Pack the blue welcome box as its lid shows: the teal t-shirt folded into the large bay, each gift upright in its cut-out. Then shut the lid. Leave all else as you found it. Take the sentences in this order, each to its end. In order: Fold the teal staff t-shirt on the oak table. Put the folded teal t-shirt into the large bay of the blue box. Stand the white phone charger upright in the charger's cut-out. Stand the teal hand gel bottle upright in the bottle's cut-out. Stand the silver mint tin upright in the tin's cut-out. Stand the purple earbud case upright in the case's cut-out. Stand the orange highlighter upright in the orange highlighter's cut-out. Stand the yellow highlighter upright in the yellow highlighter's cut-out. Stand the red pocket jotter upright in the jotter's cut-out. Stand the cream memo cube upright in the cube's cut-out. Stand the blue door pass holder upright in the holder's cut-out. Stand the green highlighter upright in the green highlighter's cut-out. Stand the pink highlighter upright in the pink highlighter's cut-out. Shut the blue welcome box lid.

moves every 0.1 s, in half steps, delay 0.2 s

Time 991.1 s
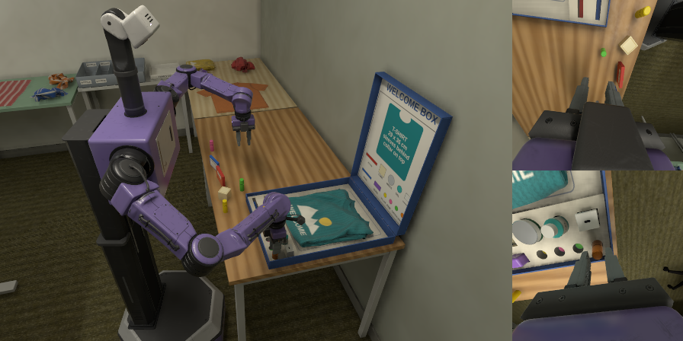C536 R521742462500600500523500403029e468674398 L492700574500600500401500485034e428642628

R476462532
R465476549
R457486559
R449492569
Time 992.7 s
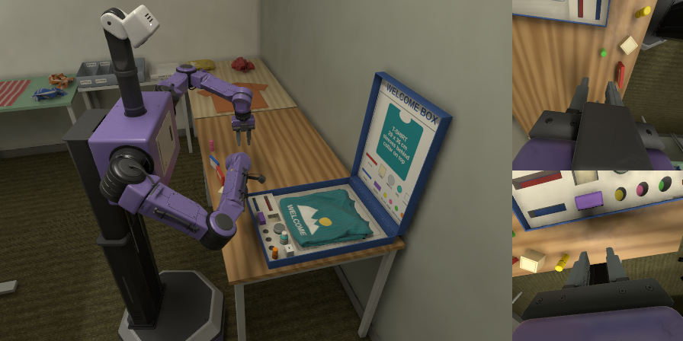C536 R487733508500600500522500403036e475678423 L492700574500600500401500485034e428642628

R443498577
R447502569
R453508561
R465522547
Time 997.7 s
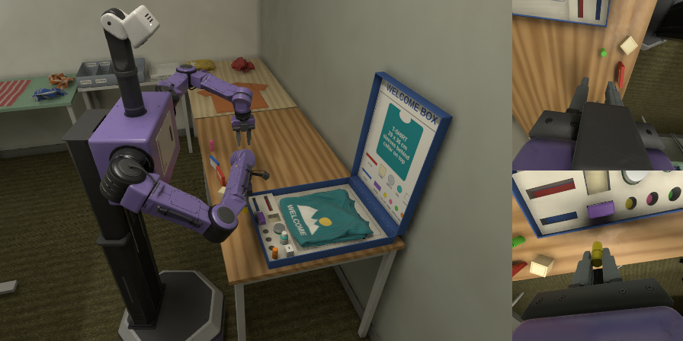C536 R494734511500600500523500403021e476678430 L492700574500600500401500485034e428642628

R569502441
R561506449
R551514457
R536524471
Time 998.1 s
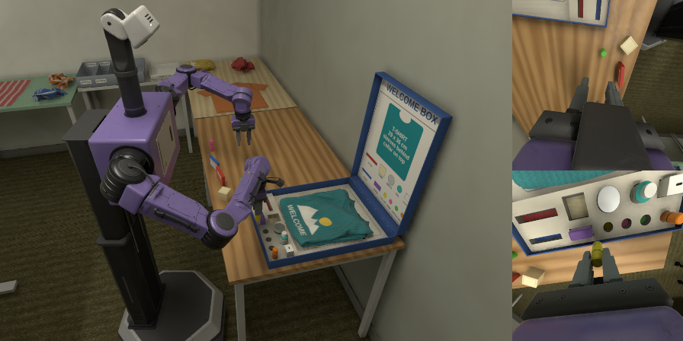C536 R508734499500600500523500403021e476675421 L492700574500600500401500485034e428642628

R522534482
R510540492
R504538496
R500526498
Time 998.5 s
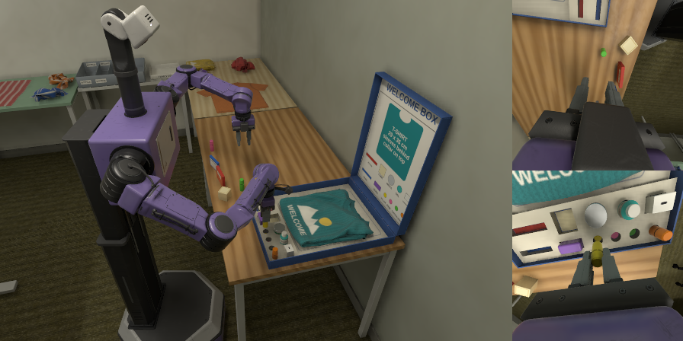C536 R513739495500600500523500403021e475677420 L492700574500600500401500485034e428642628

hold
hold
hold
R500504500
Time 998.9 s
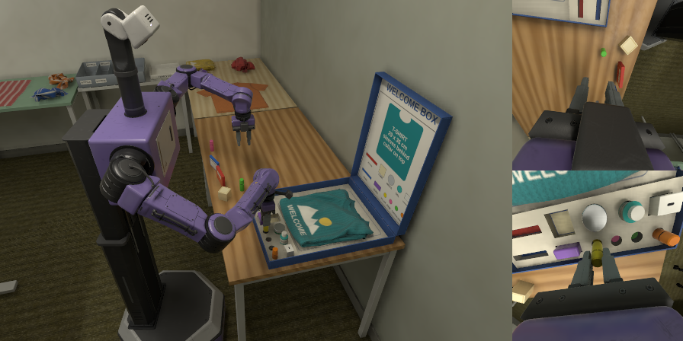C536 R513743495500600500523500403021e475678421 L492700574500600500401500485034e428642628

R500508502
R500514502
R498516502
R498520500
R498520500
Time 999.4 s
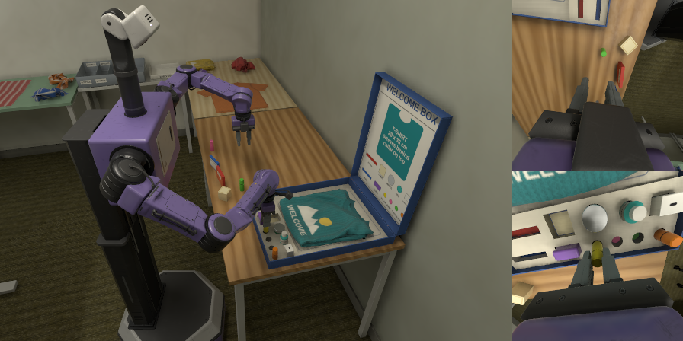C536 R513745495500600500523500403021e474679421 L492700574500600500401500485034e428642628

R500522500
R500520500
R500516500
R500512500
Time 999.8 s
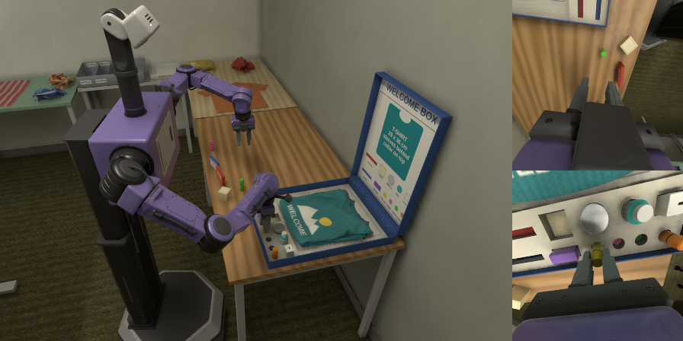C536 R513749495500600500523500403021e473680422 L492700574500600500401500485034e428642628

hold
hold
hold
R500500498500500500509
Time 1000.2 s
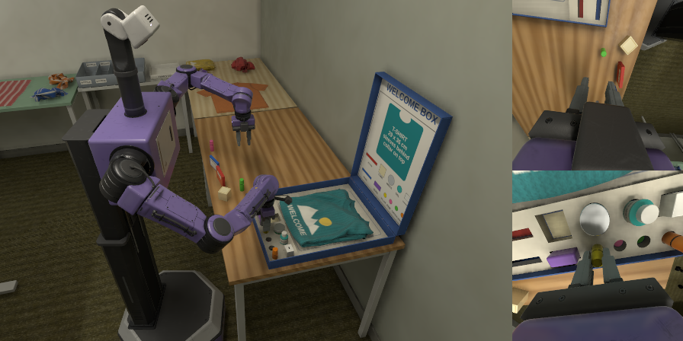C536 R513750495500600500523500403021e473681423 L492700574500600500401500485034e428642628

hold
hold
R500500500
hold
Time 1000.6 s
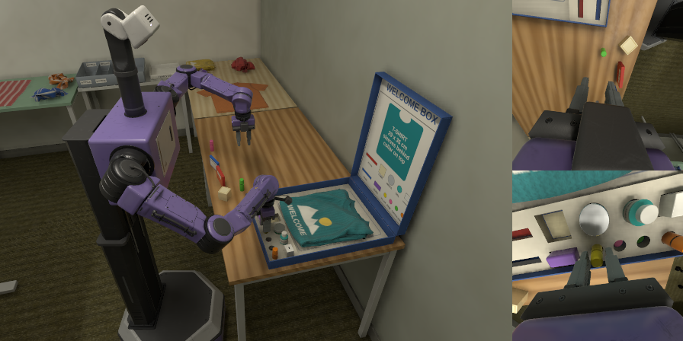C536 R513750495500600500523500403030e473681422 L492700574500600500401500485034e428642628

hold
R500486500 L494506502500498500500
R500472500 L488512504
R500458500e506488492 L482518506500496500500
R498450500 L478522506500496500500
R500442498 L476526506500494500500
